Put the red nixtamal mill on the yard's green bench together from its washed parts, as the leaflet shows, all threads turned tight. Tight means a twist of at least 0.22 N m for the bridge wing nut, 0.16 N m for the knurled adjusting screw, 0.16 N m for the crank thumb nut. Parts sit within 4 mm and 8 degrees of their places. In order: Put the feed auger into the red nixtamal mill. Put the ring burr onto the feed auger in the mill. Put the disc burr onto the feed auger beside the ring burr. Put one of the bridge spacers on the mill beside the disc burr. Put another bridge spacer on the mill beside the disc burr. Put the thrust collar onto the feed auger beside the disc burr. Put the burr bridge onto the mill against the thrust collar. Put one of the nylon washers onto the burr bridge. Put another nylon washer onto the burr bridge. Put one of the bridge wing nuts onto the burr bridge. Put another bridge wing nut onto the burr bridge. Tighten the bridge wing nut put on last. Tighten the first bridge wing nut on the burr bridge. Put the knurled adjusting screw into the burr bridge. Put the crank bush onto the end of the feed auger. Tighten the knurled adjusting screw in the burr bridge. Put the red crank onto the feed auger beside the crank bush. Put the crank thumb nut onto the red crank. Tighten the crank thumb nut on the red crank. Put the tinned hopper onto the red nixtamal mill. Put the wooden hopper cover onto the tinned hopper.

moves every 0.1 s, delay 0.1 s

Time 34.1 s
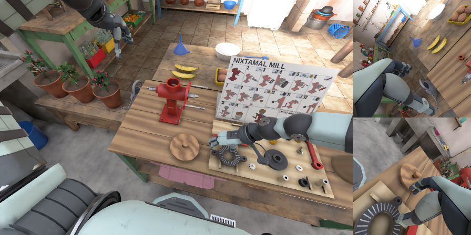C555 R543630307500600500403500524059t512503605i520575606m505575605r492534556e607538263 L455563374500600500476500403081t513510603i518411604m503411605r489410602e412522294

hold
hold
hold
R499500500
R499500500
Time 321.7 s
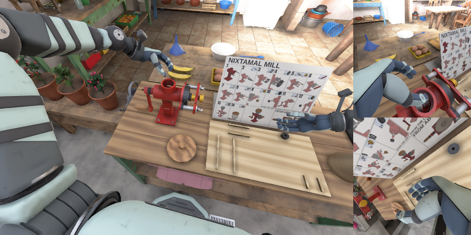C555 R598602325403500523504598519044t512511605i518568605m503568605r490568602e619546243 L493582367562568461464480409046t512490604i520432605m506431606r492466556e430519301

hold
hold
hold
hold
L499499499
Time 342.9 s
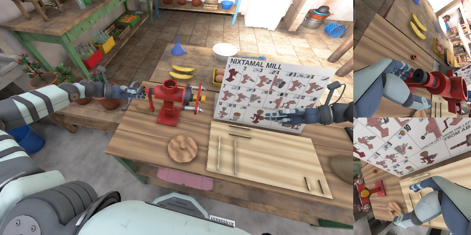C555 R586599329400509501508588548066t512501604i519579607m506582605r492534556e616542250 L460608363597500478484429431065t513500605i517421605m503422605r490421602e386564290

R474492510520484492500t500506500i500508498m500495500 Lt500499500i500501500m500501500r500501500
R474492510520484492500t500505500i500507498m500495500 L500498497t500497500i500501500m500501500r500501500
R473492510520484492500t500505500m500495500 L499492492t499500500
R473492510519484492500t500505500m500495500 L498486488t500501500
R473492509519484492500t500504500m500495500 L499485496t500501500
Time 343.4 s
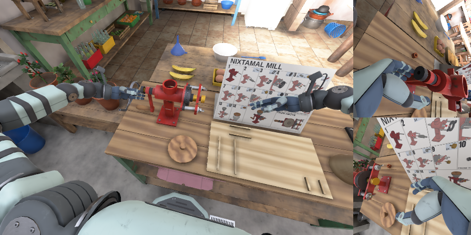C555 R572596334407528477500563578058t512509604i520587605m505574605r492534556e610538258 L459606361597500478484429431060t512496605i517424605m503424605r490424602e384564287

R473492509520484492500t500504500m500495500 L501484507
R473492509520484492500m500495500 L503482513i502505501
R473492509520484492500t500503500m500495500 L504480514i503509501
R473491508520485492500t500503500m500495500 L503479512i502512501
R473490507520485492500m500495500 L503483510i501509500m502509500
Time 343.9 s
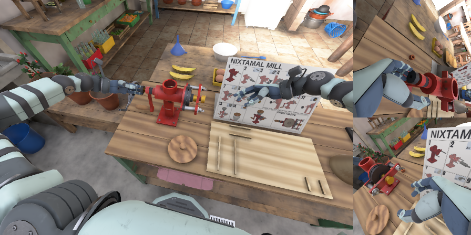C555 R559594339420550466483535592050t512514604i520587605m505567605r492534556e603533264 L460600364597500478485428432066t512497605i517421605m502417605r489423602e386561289

R473491506520484492500t500502500m500495500 L504494510i501500500m502510500
R473492507520483492500t500502500m500495500 L504510507i500497500m501504500r502508501
R474493509519484493500t500502500m500495500 L501527490m500499500r502507500
R474493509519484493500t500502500m500495500 L496534473r501504500
R472492507520484492500t500502500m500495500 L494517470i500499500r499500500
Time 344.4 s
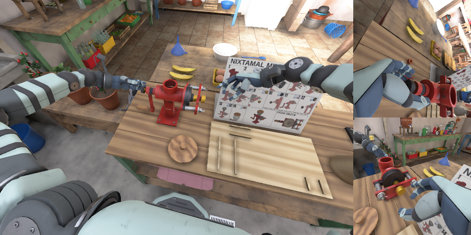C555 R544590345440573468458505590043t513517604i520587605m505559605r492534556e593528271 L461602368597500477484429431059t512497605i518425605m504426605r490425602e389561293

R471491506520484492500t500503500m500494500 L495495478r499498500
R473492506519485492500m500494500 L499485494
R475493507520484492500t500503500m500494500 L503484507
R475493507520484492500t500503500m500494500 L505483513i501507501
R473493506520484492500t500503500m500494500 L504481514i502510502
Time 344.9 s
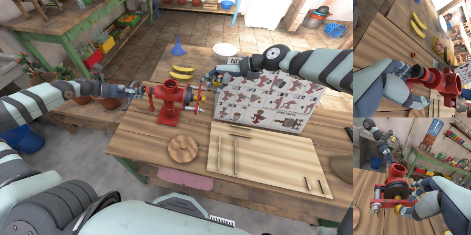C555 R529587350462592486429481568035t513521604i520587605m505550606r492534556e578523277 L460602362597500478485428432065t513497605i515416604m503423605r489424602e386562288

R473492505520484492500t500503500m500494500 L504480511i502512502m501504500
R474494504519485493500t500503500m500495500 L504483510i501509501m502509500
R481504502514489495500t500503500 L504494510i501500500m501510500r502505501
R490513501509492496500t500503500 L505511507i500497500r503506501
R497512501505496498500t500503500 L501528490m500500501r502506501
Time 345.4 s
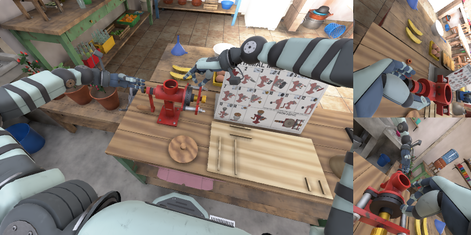C555 R516587354476597508412474540027t513525604i520587605m505542606r492534556e568523281 L462597369597500477484429431058t513497605i518427606m504426605r489422602e390560294

Rt500503500 L497535472m500498500r501503500
Rt500504500 L494517470r500501500
L495495478r499498500
Rt500504500 L499485494
Rt500504500 L503485507i500503500
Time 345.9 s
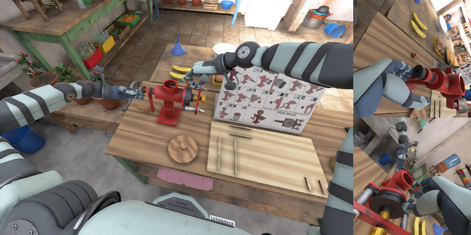C555 R515589355476597511411474538022t513530605i520587605m505542606r492534556e567523281 L460604360598500478485429431062t513497605i517420605m504425605r490425602e385563286

Rt500504500 L505483513i502507500
Rt500504500 L504481514i503510501
Rt500504500 L503479512i502511501
Rt500507497i500495501m499496497r500500499 L503483509i501507500m502509500
Rt499501499i500499500m500499499r500500499 L504495509i501500500m501509500r502506500
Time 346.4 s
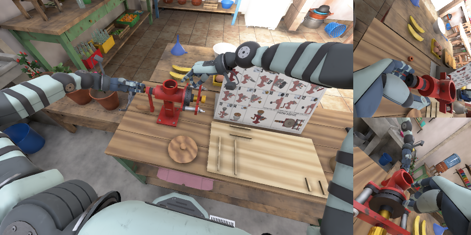C555 R515589354476597510411474538017t513534605i520587605m505542606r492534556e567523280 L461598366597500478485428432062t513497605i518426605m503418605r487419602e387560290

Rt499501500i500497500r500500501 L505512507i500497500r503508500
Ri500496499r500500501 L501528491m500499500r502506500
Ri500495500 L498535472
Ri500495500 L495518469r500499501
Ri500495500 L495495478r500498500
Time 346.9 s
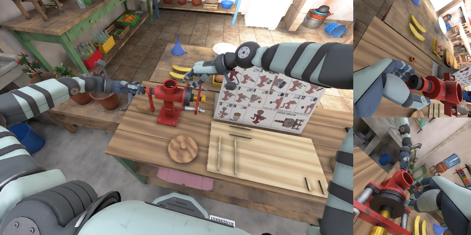C555 R515589355476597510411474538013t513535605i520580605m506542606r492534556e567523280 L461606362597500477484429432060t513497605i518425605m504425605r490426602e385563288

Ri500495500 L499486494r499498500
Ri500495500 L503485507e503498506
Ri500495500 L504483513i501507501
Ri500495500 L504482514i502511502
Ri500495500 L504480512i502512502m501504500
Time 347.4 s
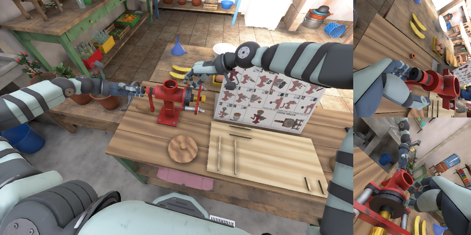C555 R515589355476597510411474538009t513535605i520572605m506543606r492534556e567523280 L461602362597500478485428432066t513497605i516416604m502421605r489424602e386563288

Ri500495500 L503483509i501508501m502509500
Ri500495500 L504495509i501500500m501510500r502505501
Ri500495500 L505512508i500497500m500503500r503507501
Ri500495500 L501528491m500499500r502506501
Ri500495500 L496534472
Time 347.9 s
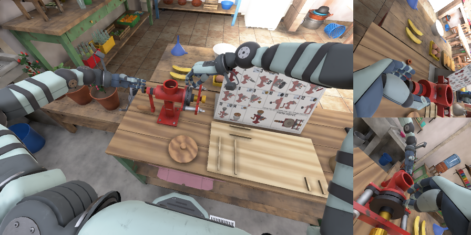C555 R516589355476597510411474538005t513535605i520564605m506543606r492534556e567523281 L462600369597500477484429431058t513497605i518426606m504426605r490425602e389562293

Ri500495500 L493517469r500499500
Ri500495500 L495496478r499498500
Ri500495500 L500486494
Ri500495500 L504484507i500503500
R502500500i500495500 L505483513i502506500
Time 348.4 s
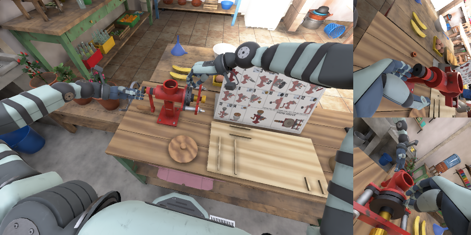C555 R516589355476597510411474538001t513536605i520556605m506543606r492534556e567523281 L460604360597500478485428432063t513497605i515419605m504425605r489424603e385564287

Ri500495500 L504480514i503509501
Ri500495500 L503479512i502511501
Ri500495500 L503483509i501507501m502509501
Ri500494500 L505495509i501500500m501510500r502505500
Ri500494500 L506509511i500498500m500504500
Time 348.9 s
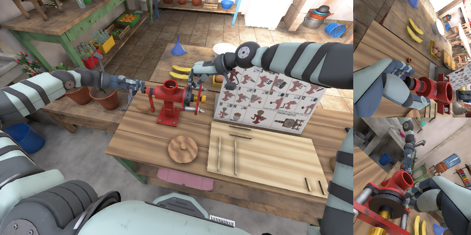C555 R516589355476597510411474538000t513536605i520549606m506543606r492534556e567523280 L461596367597500478484429431059t513497605i518427605m503422605r488418602e388560291

Rt500502499i500495499 L504511507i499497500m500499500r502506500
Rt500505498i500498499m499497499r500500498 Lr501502500
Li500499500r500499500
Rt500506498r500500497
hold
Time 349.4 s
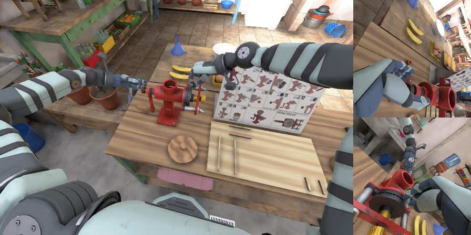C555 R515589355476597510411474538000t513537604i520545605m505542606r492534554e567523281 L462599371597500477484429431060t513497605i518424605m504424605r490425602e390561295

Rr500500498
R500504499r500501498 L501505494
R499511500 L499513486
R499513500 L497518480
R499510499 L498517480
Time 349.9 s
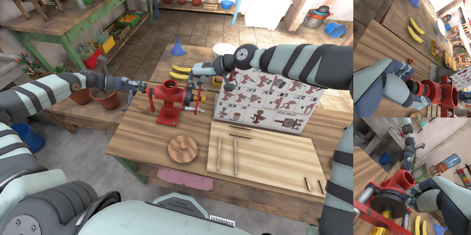C555 R515592355476597510411474538000t513537604i520545605m505542606r492535551e566525282 L462603367597500478484429431060t513497605i518424605m504424605r490424602e388563292

R500508499 L498508482
R501508498499500500500 L498495483
R502509498 L500487490
Rt501515494i498493497m500494497 L502486501
Rt503526487i497488494m499489494r500500499 L503485509i500506501
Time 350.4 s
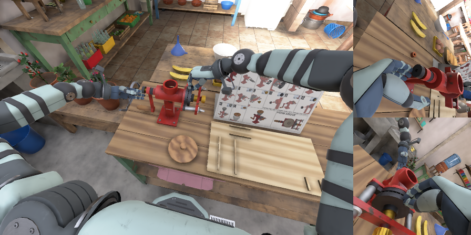C555 R515594356476596511411473538000t513537604i520545605m505541604r492535551e567526284 L461605360598500478485429431062t513497605i517419605m504424605r490424602e385564287

Rt504530483i496486493m499487492r500501498 L504482513i502509501
Rm498487492 L504480514i502512502
Rm499491495r500501498 L504480512i502513501m502507500
Rt501509494i495495497m500499500 L504488511i501505500m502511500
Rt500501499i497497499m500502502 L505503511i500498500m501509500
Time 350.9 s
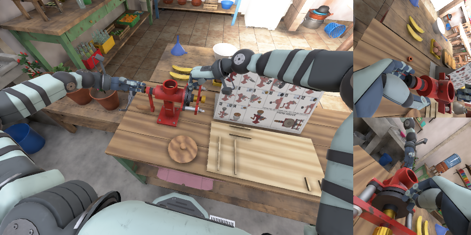C555 R514594355475596510411473538000t515557596i521538602m504530598r492536549e567526283 L462597367597500478484429432061t513497605i518427606m503419605r488417601e388561291

Rt501504497i497496498m500501500 L506511508m500502500r502507501
Rt502507495i498493497m500499499 L505508504i500497500m500498500r502504501
Rt501505497i498493497m500500499 Lr501502500
Rt502508495i497492496m500498499r500500499 Li500499500r500499500
Rt501504498i497495498m500500501r500501498 Lr499498500
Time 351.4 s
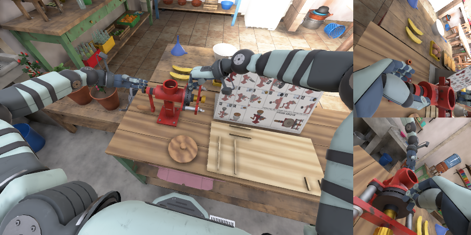C555 R514594356475596510411473538000t514557595i520539602m504530598r492536548e567526284 L463599371597500477484429431059t513497605i518425605m504425605r491426602e391561295

Rt499496503i498499500m500504503 Lr499498500
Rt499489507i500502501m500507504r500501498
Rt498484508i501505501m500509504 L501500500
Rr500499502 L501500501
Rt498483507i502504501m500508504r500498504
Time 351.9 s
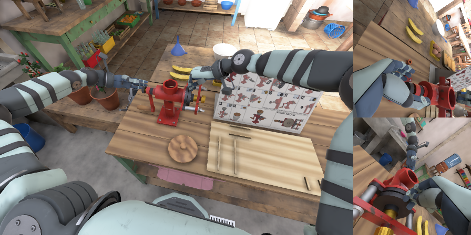C555 R515594356476596510411474538000t513554599i520541603m504533600r492537546e567526284 L463599371597500478484429431060t513497605i518424606m504425605r490424602e391561296

Rt498484507i502503501m499508504r500498506
Rr500498505
Rt497484505i502504501m499507503r500499504
Rt497489504i502503501m499504501
Rt497491503
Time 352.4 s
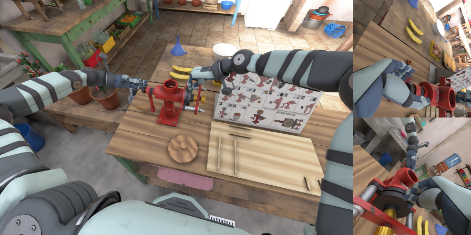C555 R515595356476596510411474538000t513549601i521541601m504537602r492534553e567526284 L463599371597500478484429431060t513497605i518424606m504425605r490424602e391561296

Rr500500499 L501500498499500500500t500498500i500501500m499502500r500502500
Rt499503499i500498500m500498500 L501502497490500502500t500495500i500504500m499505500r500505500
Rt501513492i498493498m499493497r500500498 L501505496480500505500m500505500
Rt503518488i497492497m499491495r500500498 L502508494469500507500t500495500i500504500m500505500r500505500
Rt500504497i498498500m499498499r500500498 L502510492462500508500t500496500i500504500m500504500r499500500
